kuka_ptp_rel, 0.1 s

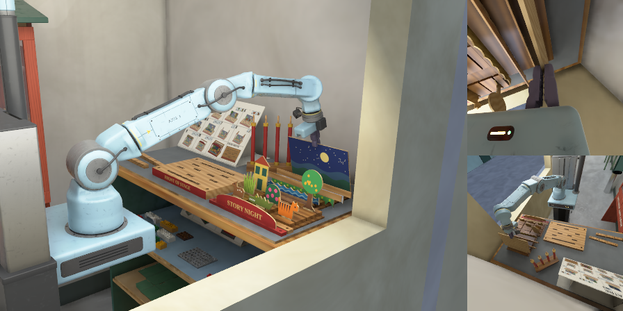R joints 10 62 -13 35 -7 80 49, 798 -164 194, 29 -1 -96, 96 -1 29, 4. Torso joints 587. Camera -467 -1150 603, 64 71 -28, 75 -67 1

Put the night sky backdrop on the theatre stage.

PTP_REL {A1 -0.10, A2 -0.77, A3 -0.17, A4 0.70, A5 -0.26, A6 0.49, A7 -0.26}
GRIP(1.1)
